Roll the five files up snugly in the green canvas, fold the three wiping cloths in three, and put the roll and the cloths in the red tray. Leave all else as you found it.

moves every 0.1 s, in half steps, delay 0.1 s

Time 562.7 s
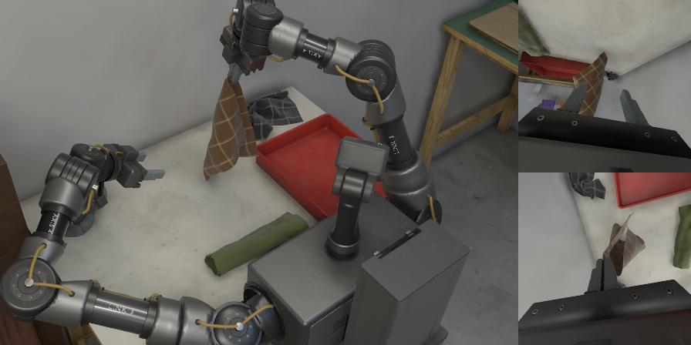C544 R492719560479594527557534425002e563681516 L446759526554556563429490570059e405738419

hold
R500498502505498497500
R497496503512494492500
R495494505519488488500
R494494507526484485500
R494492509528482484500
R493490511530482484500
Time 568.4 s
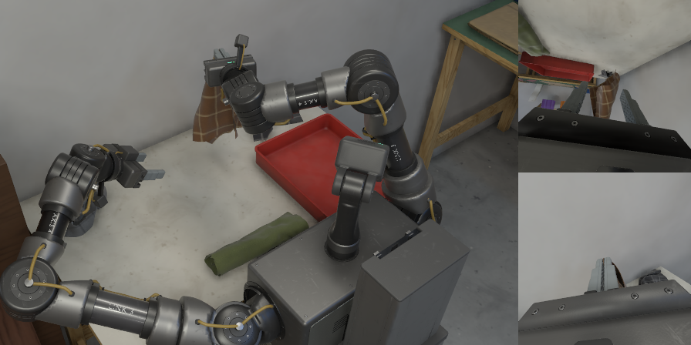C544 R483709572471517594596500529002e561680505 L446759526554556563429490570059e405738419

hold
hold
hold
hold
hold
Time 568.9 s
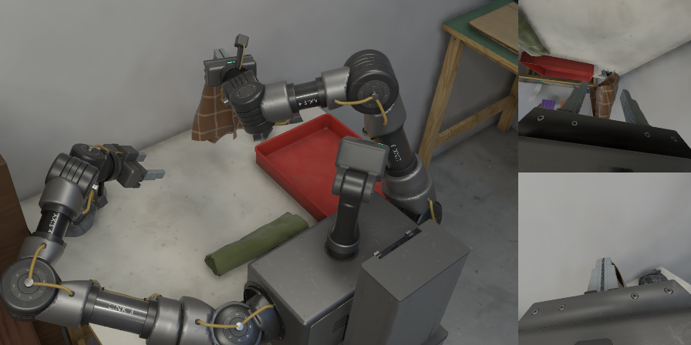C544 R483709572471517594596500529002e561680505 L446759526554556563429490570059e405738419

hold
hold
hold
R502500502495496497500
R503502503487494493500
R507502504480488487500
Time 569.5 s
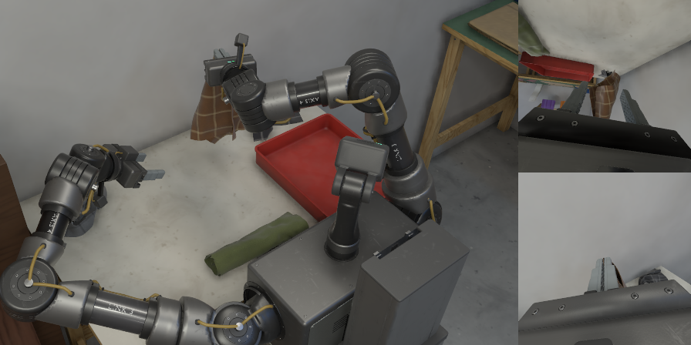C544 R483709572470520593595499530002e561679505 L446759525554556563429490570059e405738419

R510502502475484484500
R512502501473482482500e547492554
R513504499471480481500e544498559
R513506499469480481500
R515504499471478481500
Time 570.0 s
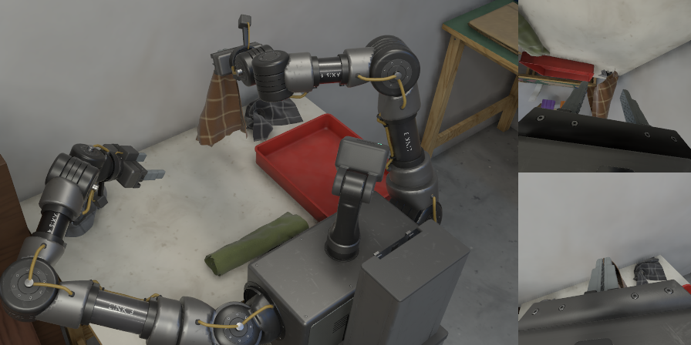C544 R486710572463545581589494544002e572677516 L446759525554556563429490570059e405738419

R515504495471478481500
R517504496471476481500
R517506496473476482500
R518506494475474482500
R521504488478474481500
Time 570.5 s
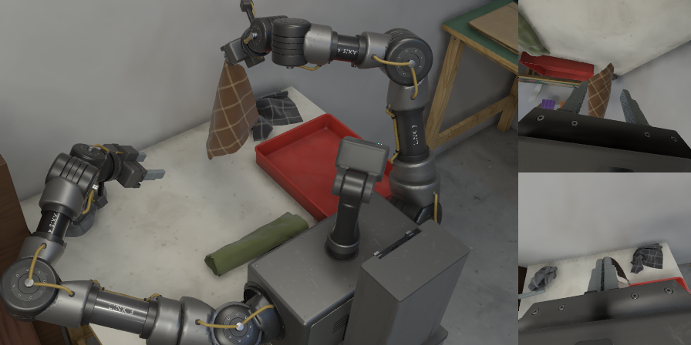C544 R490712571458569559577493563002e580678525 L446759526554556563429490570059e405738419

R524502485481472477500
R527504481485472476500
R529504480487472475500
R529504480492472474500
R528504477494470474500
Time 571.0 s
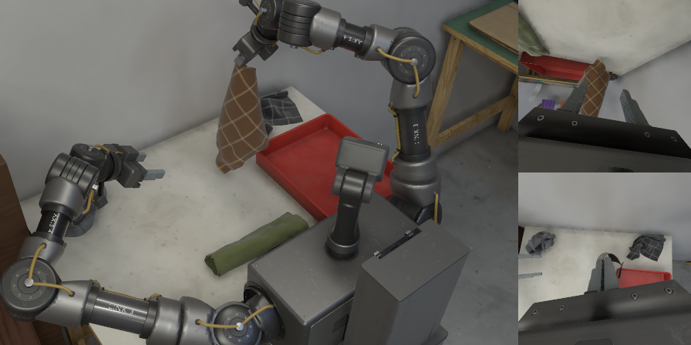C544 R496712567462584538558490581002e582678527 L446759526554556563429490570059e405738419

R528504477495468474500
R527502479497468477500
R525504481499468479500
R522504482500466482500
R516504485502464484500e500498492
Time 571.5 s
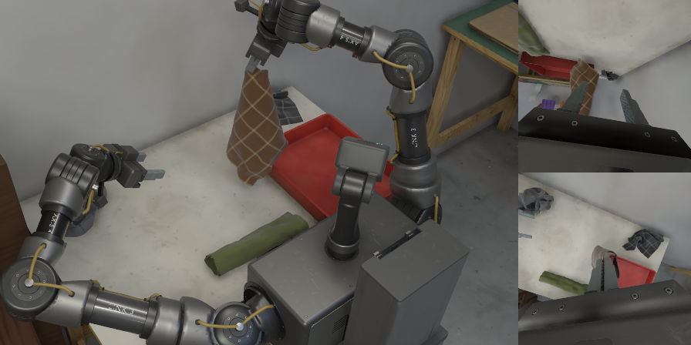C544 R503714562471592526530483594002e580676521 L446759525554556563429490570059e405738419

R513504489503464488500e502498500
R508506492502464490500e506500510
R506506493502462492500e506502512
R503504495499462494500
R505504495499462494500
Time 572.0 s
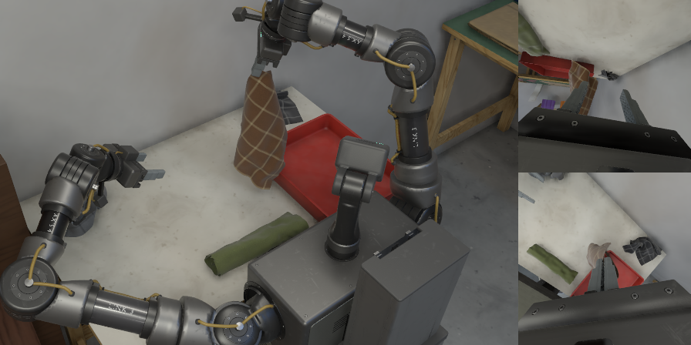C544 R505715559472594519497480598002e581676521 L446759526554556563429490570059e405738419

R505504495499462494500
R505504495501462494500e497502505
R503504497501462494500
R500504498500462492500
R500504500500466492500e482502500
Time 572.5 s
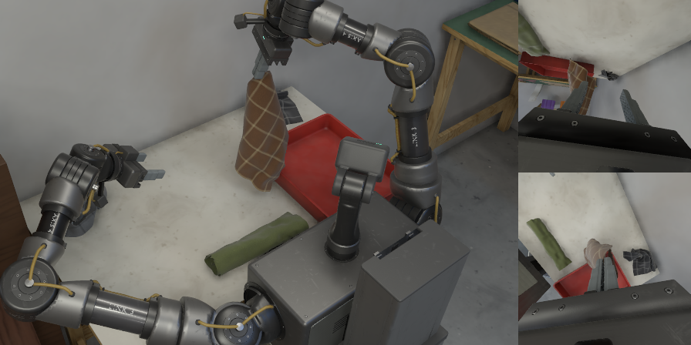C544 R506716558473596509464481591002e582677523 L446759526554556563429490570059e405738419

R500502498499470494500
R500504498501476496500
R502504500501482496500
R502500500500490498500
hold
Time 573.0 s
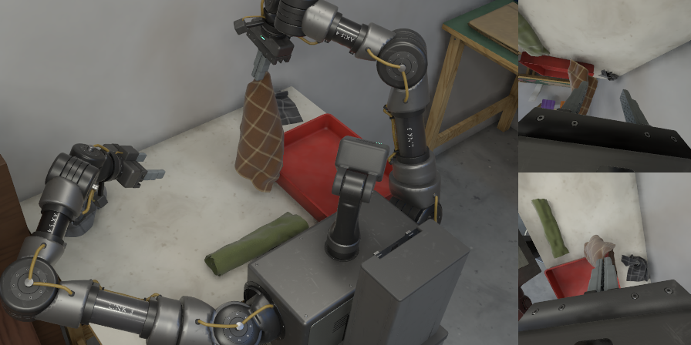C544 R506717558476597504444483581002e579677522 L446759526554556563429490570059e405738419

hold
hold
hold
hold
hold
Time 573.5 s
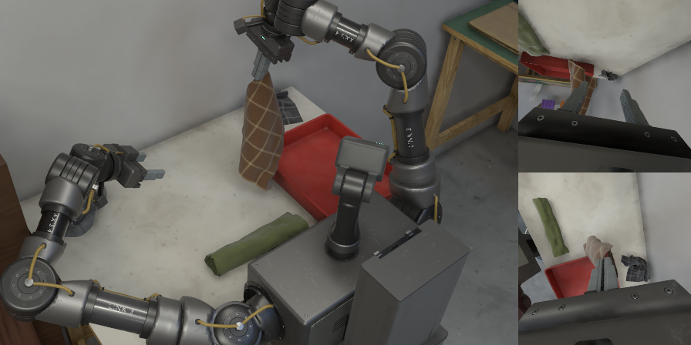C544 R506716558476597504443483580002e579677522 L446759526554556563429490570059e405738419

hold
hold
hold
hold
hold
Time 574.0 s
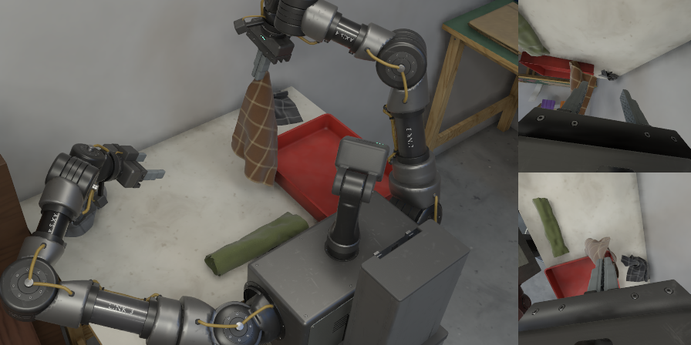C544 R506716558476597504443483581002e579677522 L446759526554556563429490570059e405738419

hold
hold
hold
hold
hold
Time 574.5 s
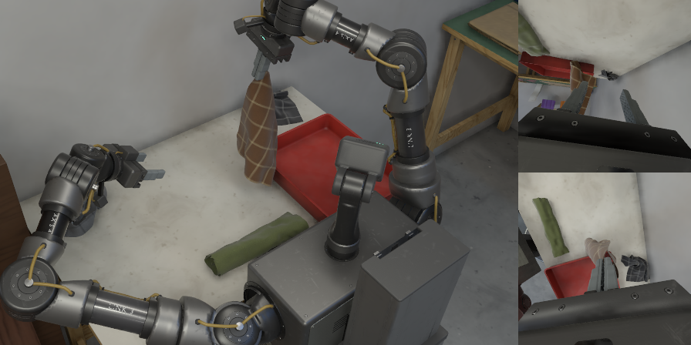C544 R506716558476597504443483581002e579677522 L446759526554556563429490570059e405738419

hold
hold
hold
hold
hold
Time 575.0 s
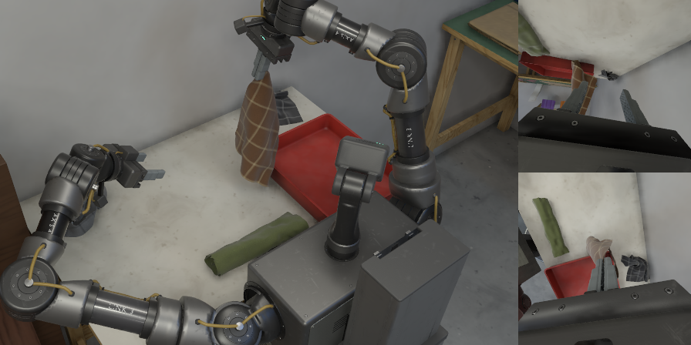C544 R506716558476597504443483581002e579677522 L446759526554556563429490570059e405738419

hold
hold
hold
hold
hold
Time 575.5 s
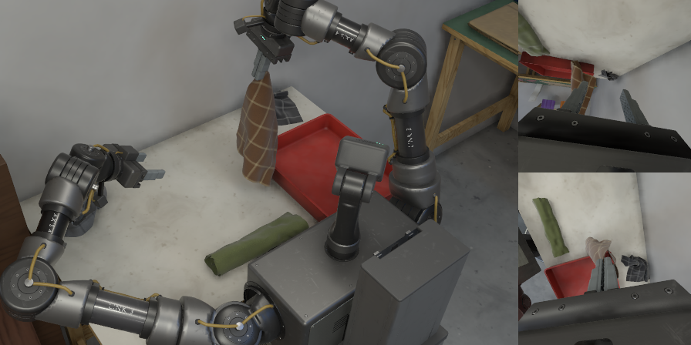C544 R506716558476597504443483581002e579677522 L446759526554556563429490570059e405738419

hold
hold
hold
hold
hold
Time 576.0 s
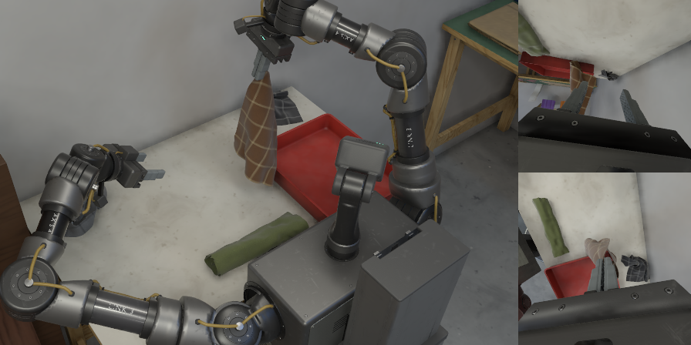C544 R506716558476597504443483581002e579677522 L446759526554556563429490570059e405738419

hold
hold
hold
hold
hold
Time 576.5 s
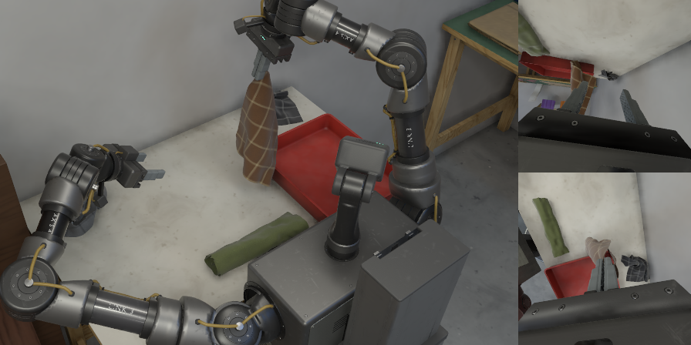C544 R506716558476597504443483581002e579677522 L446759526554556563429490570059e405738419

hold
hold
hold
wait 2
R500500498500494500500 L506500499500502498500
R501498496502488502500 L513500499
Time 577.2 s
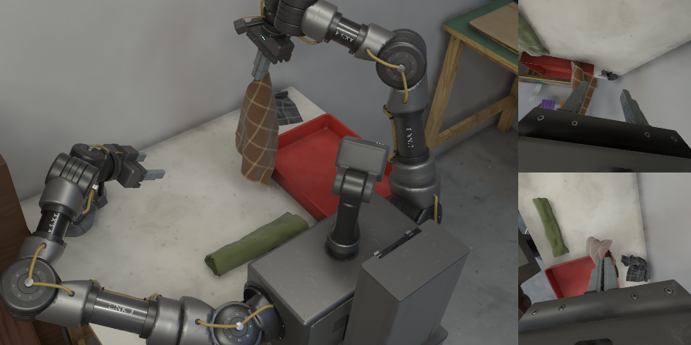C544 R506716558476597504443483581002e579677522 L446759526554556563429490570059e405738419

R501496494502480502500 L521502497501504496500
R501494494503476503500 L528502494503506495503
R502494492503472503500 L530502494504508493500
R500494490503470505500 L530502494502506490494
R502494490503468505500 L532502493502506490500
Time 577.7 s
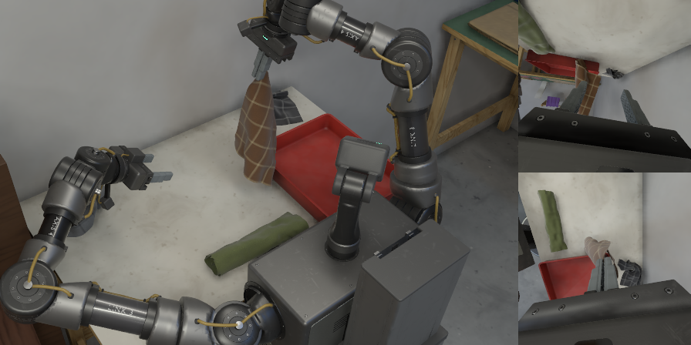C544 R507716557474597501431480569002e581676523 L452760525558553561432492573062e405740419

R502492492503468505500 L532502493502506492500
R502492492503468503500 L532502493504508493500e498508498
R500494492503470503500 L532502493504508493500
R500494490503470503500 L532504493504506493500
R502494490503468503500 L532502493502506492500
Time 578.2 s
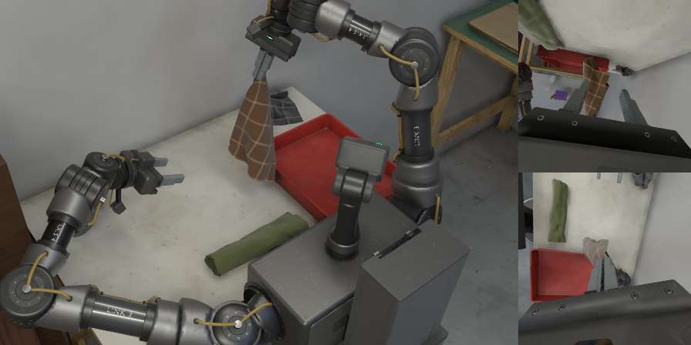C544 R507714555471596497415476547002e585676524 L460760523566547559436495576057e404743419

R502494492503468505500 L534502493502506492503
R502494492503470505500 L534502495504508493497
R502494492503470503500 L532504495504508491500
R502494490503468503500 L532502493504506491496
R500494490503470503500 L530502492502506492500
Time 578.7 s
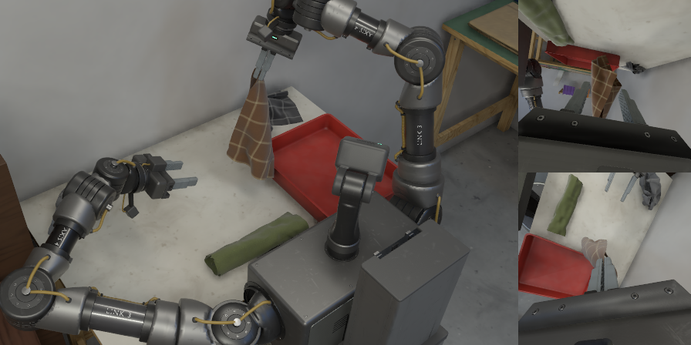C544 R507713552470595491406472522002e588676525 L468761522572541556440497580054e403747420

R502494492503470505500 L532502493502506492500
R502492492503468505500 L534502495502508492500
R502494492503468505500 L532504495504508493500
R500494492503470503500 L530502494504506493500
R500494492503470503500 L526502494504504493503
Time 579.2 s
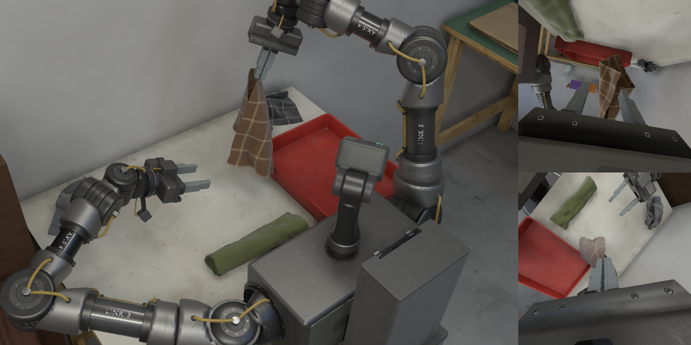C544 R507711550470594486405469495002e589676526 L476762520578535552445499583053e402750422

R502494490503470503500 L522500495501504494500
R502494490503470503500 L515502497501504496497
R502494492503468503500
R500494492503468505500
R500494492503470505500
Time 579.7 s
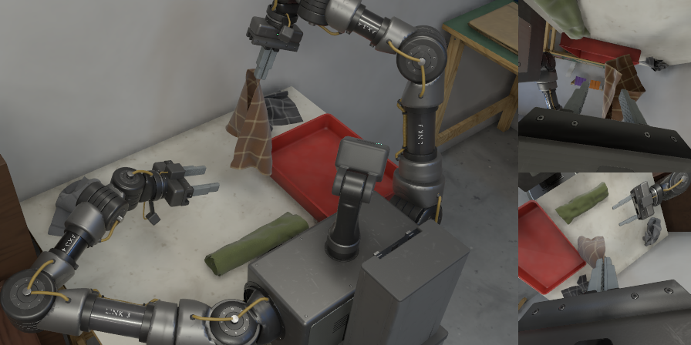C544 R508710548472594481411467469002e589677526 L481762519581531550447500585052e402753423

R502494492503470503500
R502494492503470503500
R502494490503468503500
R502494490503468505500e505504513
R502494492503470505500e504506517
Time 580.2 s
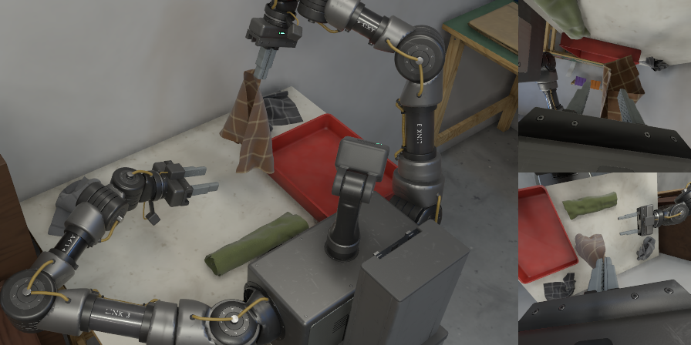C544 R508708546475594477424466445002e589677528 L481762519581531550447500585050e402753423

R502494492502472502500e500506516
R502494492502476502500e496506516
R499496494502480502500e497504514
R501498496502486502500
R500498498
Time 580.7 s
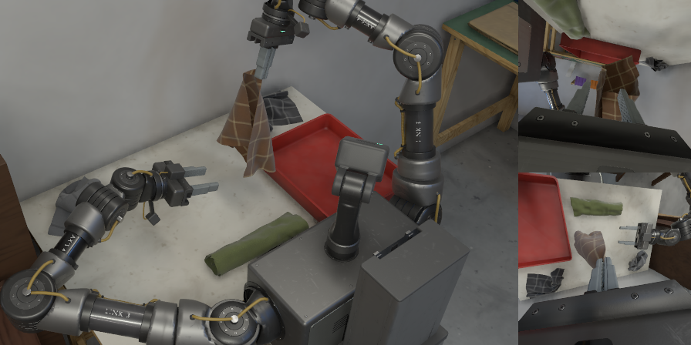C544 R508707544478594474439466428002e589678531 L481762519581531550447500585050e402753423

R500498498500496500500
hold
R500500500
hold
hold
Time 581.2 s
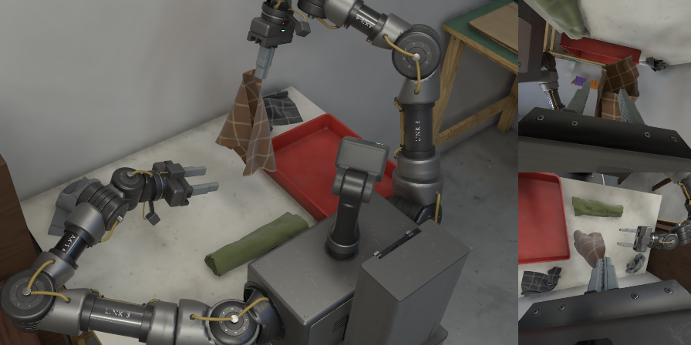C544 R508707544479594473442466426002e588679532 L481762519581531550447500585050e402753423

hold
hold
hold
hold
hold
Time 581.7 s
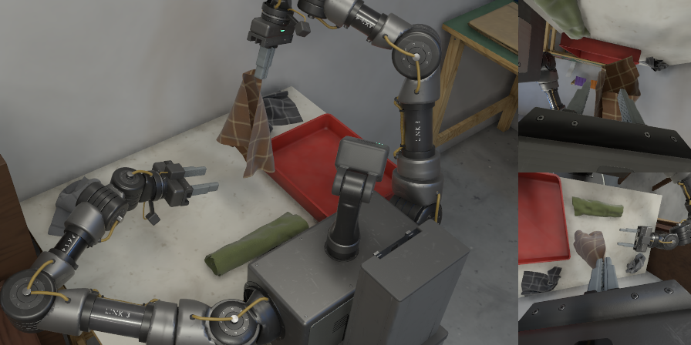C544 R508707544479594473442466426002e588679532 L481762519581531550447500585050e402753423

hold
hold
hold
hold
hold
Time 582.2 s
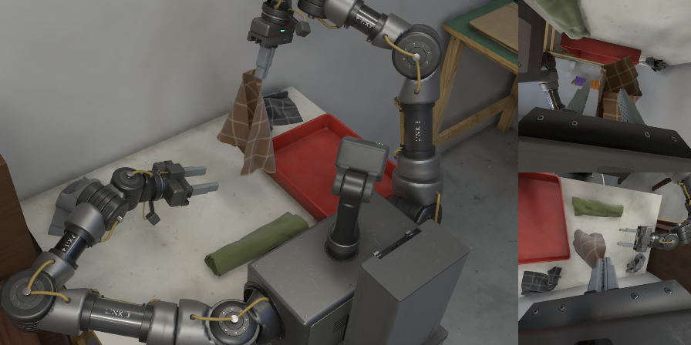C544 R508707544479594473442466426002e589679532 L481762519581531550447500585050e402753423

L502500500500500500503
R498500498 L504500501
R495500495 L506502501
R490500492 L508504502500498500496
R486500491e490504506 L510506502500498500494
R484500488e488504506 L512506503
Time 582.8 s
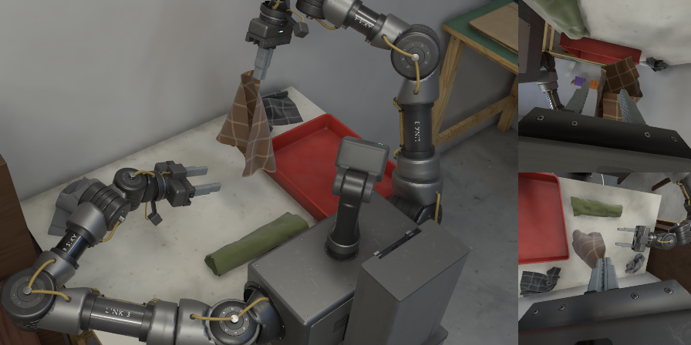C544 R506707542479594473442466426002e588679531 L482763519580531551447500585048e402753424

R486500489e489504504 L513506505
R484500488 L513506505
R484498488 L511506505500498500497
R484498488 L512506503
R485500486 L514506503500498500500
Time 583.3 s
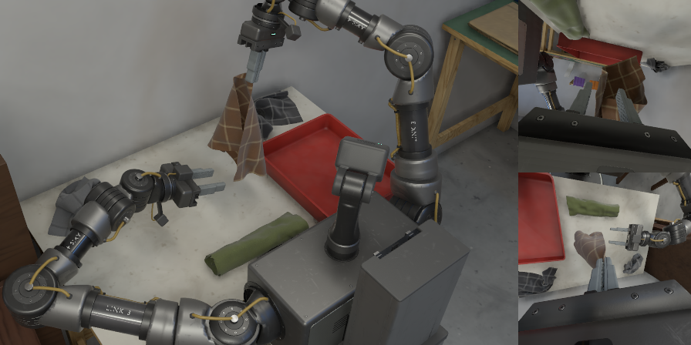C544 R502707540479594473442466426002e584679532 L485764520580531552446500584044e402753426

R485500486 L514506503
R484500488 L513506505500498500497e502494509
R484500488 L513506505
R484500488 L513504505
R486500489 L512506503
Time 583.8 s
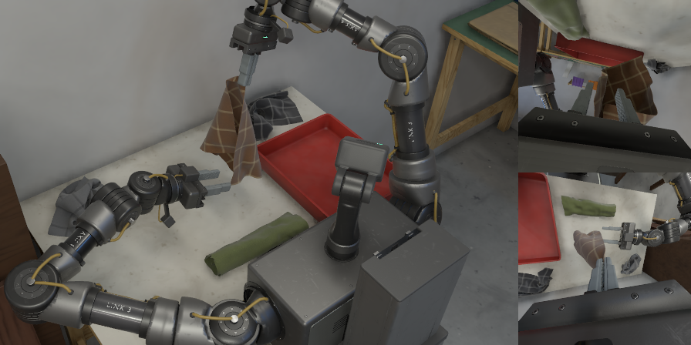C544 R498707536479594473442466426002e581680531 L489766522579531553445500583041e403753428

R486500491 L510504502
R490500492 L508504502500498500500
R493498494 L506502501
L504502501
hold
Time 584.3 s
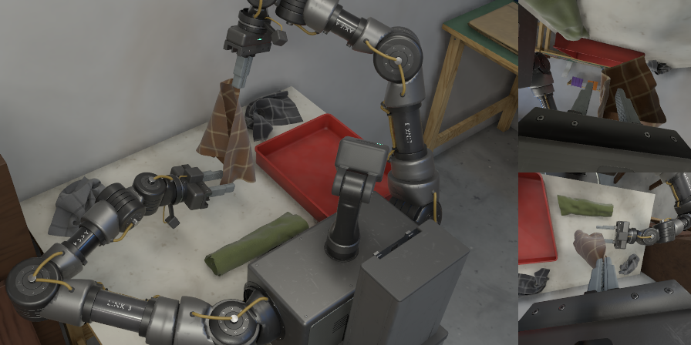C544 R496706534479594473442466426002e578680531 L491767522579531553444500583041e403753430

hold
hold
hold
hold
hold
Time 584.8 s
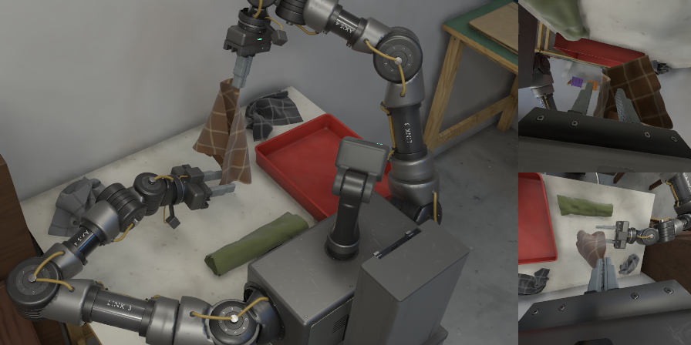C544 R496706534479594473442466426002e578680531 L491767522579531553444500583041e403753430

hold
hold
hold
hold
hold
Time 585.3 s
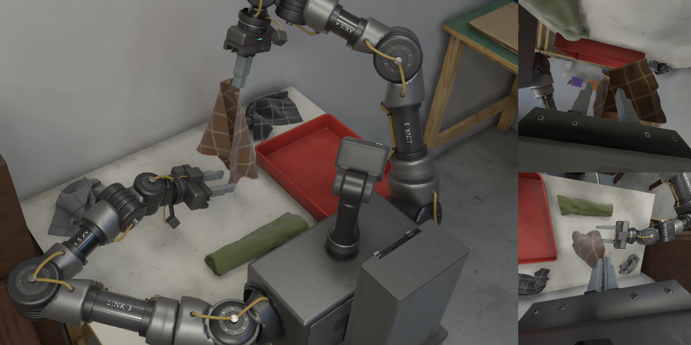C544 R496706534479594473442466426002e578680531 L491767522579531553444500583041e403753430

hold
hold
hold
hold
hold
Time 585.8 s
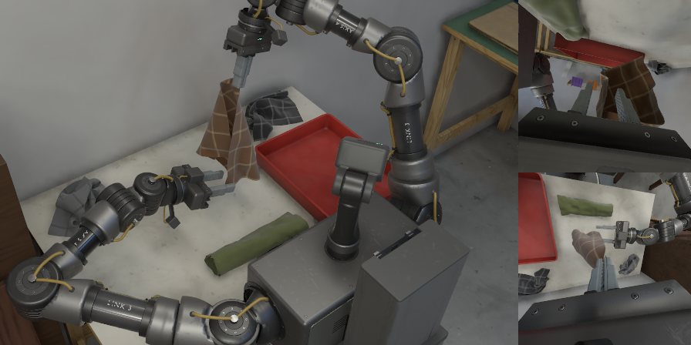C544 R496706534479594473442466426002e578680531 L491767522579531553444500583041e403753430

hold
hold
hold
hold
hold
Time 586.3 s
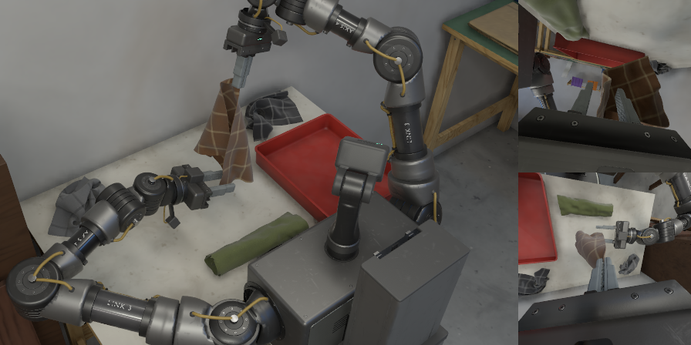C544 R496706534479594473442466426002e578680531 L491767522579531553444500583041e403753430

hold
hold
hold
hold
hold
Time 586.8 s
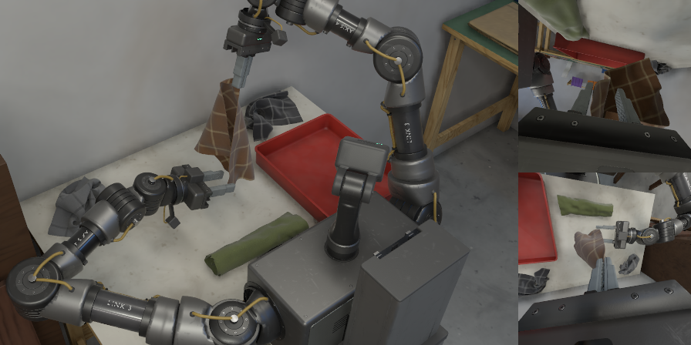C544 R496706534479594473442466426002e578680531 L491767522579531553444500583041e403753430

hold
hold
hold
hold
hold
